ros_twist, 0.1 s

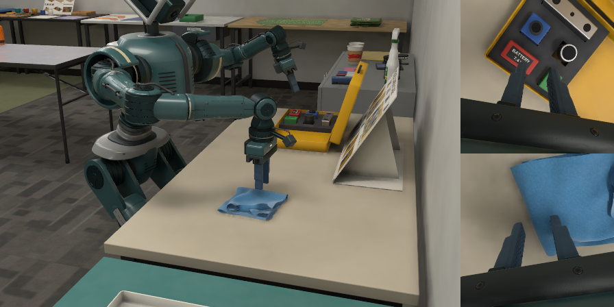R 519 -158 40, 1 1 -100, 15 -99 -1, 34. L 300 475 147, 29 24 -93, 65 -76 1, 28. Base. Camera 1154 -1287 598, -51 79 -35, 84 54 -1

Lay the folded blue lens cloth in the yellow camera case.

right_twist: {linear: {x: -0.008, y: 0.000, z: -0.084}, angular: {x: 0.00, y: 0.00, z: 0.00}}
right_gripper: {position: 0.034}
left_twist: {linear: {x: 0.000, y: 0.000, z: 0.000}, angular: {x: 0.00, y: 0.00, z: 0.00}}
left_gripper: {position: 0.028}
cmd_vel: {linear: {x: 0.000, y: 0.000}, angular: {z: 0.00}}
